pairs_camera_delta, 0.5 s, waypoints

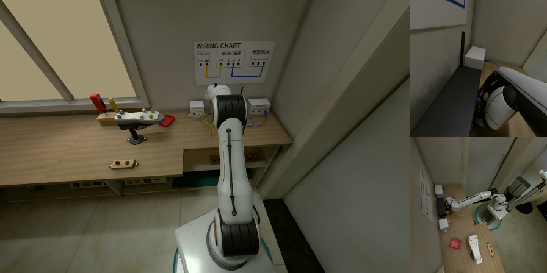R 196 -173 1040, 5 36 93, 100 3 -7, 0, tips 22 52 154, 25 83 157, 9 64 89, -14 62 79, -31 60 72. Base. Camera 1424, 0 -71 -71

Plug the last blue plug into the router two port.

position x=-1 y=+1 z=-2 rotation rx=-0.3 ry=+0.1 rz=-0.2 grip=+1 thumb thumb_x=+0 thumb_y=-1 thumb_z=+0 index index_x=+0 index_y=+1 index_z=+0 middle middle_x=+0 middle_y=+0 middle_z=+0 ring ring_x=-1 ring_y=+0 ring_z=+0 little little_x=+1 little_y=+0 little_z=+0 | base forward=+0 left=+0 turn_left=+0.0
